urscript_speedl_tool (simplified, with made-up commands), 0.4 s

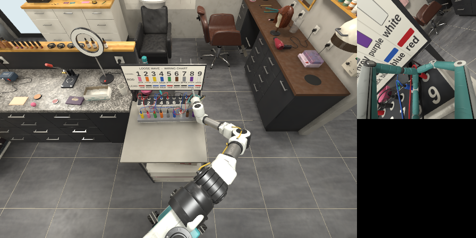R 124 1013 909, -6 40 91, 24 89 -38, 0, tips 0 -2 166, 7 3 166, -6 1 166. Base. Head -42 57. Camera 2044, 0 84 54, 100 0 0

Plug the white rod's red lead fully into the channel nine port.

speedl(in_tool([0.007, -0.020, -0.007, 0.00, 0.00, 0.00]), a=5)
rq_move(244)
set_thumb([0.000, 0.000, 0.000])
set_index([0.000, 0.000, 0.000])
set_middle([0.000, 0.000, 0.000])
set_base([0.000, 0.000, 0.000])
set_head([0.00, 0.00])
